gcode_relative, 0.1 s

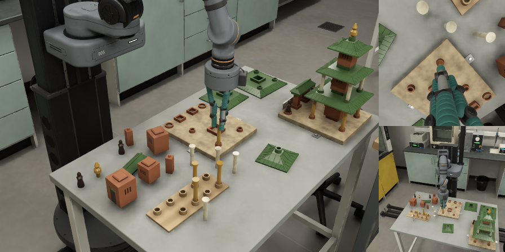R 535 115 103, 1 -1 -100, 2 -100 1, 17. Camera 1225 -765 856, -56 60 -57, 73 68 0

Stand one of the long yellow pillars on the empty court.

G91 G1 X0.0 Y0.0 Z0.0 A0.0 B0.0 C0.0 S30.6
